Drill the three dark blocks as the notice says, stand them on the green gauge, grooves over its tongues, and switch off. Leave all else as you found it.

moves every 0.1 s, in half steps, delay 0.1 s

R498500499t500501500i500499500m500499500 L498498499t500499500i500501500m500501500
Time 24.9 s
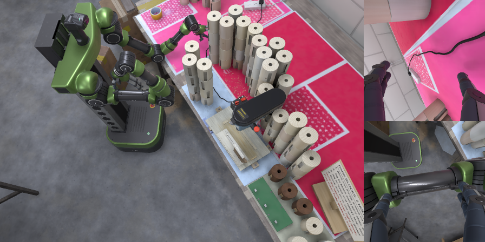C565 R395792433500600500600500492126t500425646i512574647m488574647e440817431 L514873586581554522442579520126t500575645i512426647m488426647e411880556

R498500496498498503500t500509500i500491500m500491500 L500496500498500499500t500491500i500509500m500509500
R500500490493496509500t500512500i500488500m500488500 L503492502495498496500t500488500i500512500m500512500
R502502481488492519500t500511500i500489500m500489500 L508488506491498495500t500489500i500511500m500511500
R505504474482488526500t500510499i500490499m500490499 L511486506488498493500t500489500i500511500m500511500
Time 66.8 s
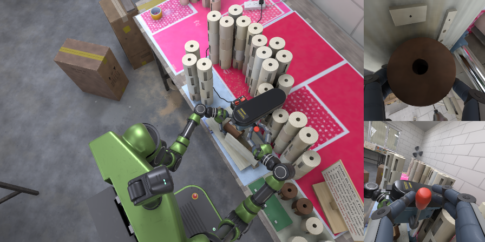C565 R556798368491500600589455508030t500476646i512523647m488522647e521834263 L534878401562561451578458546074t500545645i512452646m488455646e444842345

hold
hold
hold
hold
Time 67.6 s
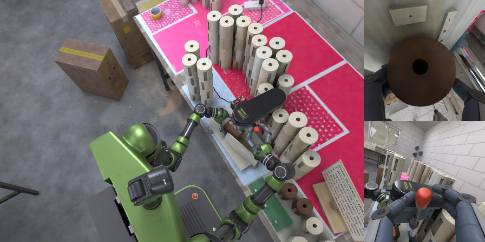C565 R556798368491500600589455508030t500476646i512523647m488522647e521834263 L534878401562561451578458546074t500545645i512452646m488455646e444842345

hold
hold
hold
hold
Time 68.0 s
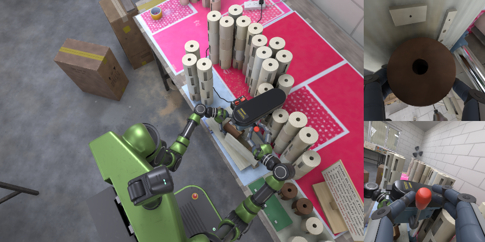C565 R556798368491500600589455508030t500476646i512523647m488522647e521834263 L534878401562561451578458546074t500545645i512452646m488455646e444842345

hold
hold
hold
hold
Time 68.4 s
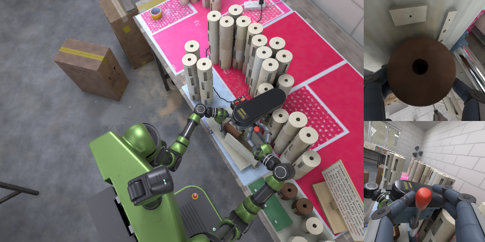C565 R556798368491500600589455508030t500476646i512523647m488522647e521834263 L534878401562561451578458546074t500545645i512452646m488455646e444842345

hold
hold
hold
hold
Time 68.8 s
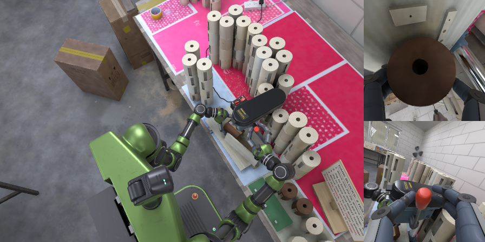C565 R556798368491500600589455508030t500476646i512523647m488522647e521834263 L534878401562561451578458546074t500545645i512452646m488455646e444842345

hold
hold
hold
hold
